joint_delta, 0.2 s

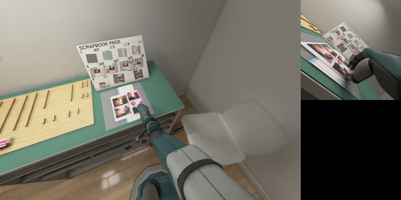R joints -98 18 134 -44 0, -34 549 37, -8 59 -81, -12 80 59, 21, tips 15 29 124, 21 65 125, 4 65 125. Torso joints 485. Base. Head 77 55. Camera -44 244 576, 13 56 -82, 98 -22 0

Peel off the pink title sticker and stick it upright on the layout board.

R509465508516502501t500500500 B500500500
